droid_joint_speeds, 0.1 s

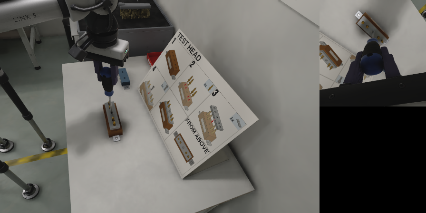R joints 75 112 -78 100 114 -96 -44, 687 -165 223, 1 -1 -100, -96 29 -1, 31. Torso joints 617. Camera 764 -583 617, 13 63 -77, 99 -5 13

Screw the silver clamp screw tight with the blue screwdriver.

[0.00, -0.05, 0.06, 0.05, -0.06, -0.05, 2.17, 0.80, -0.003]
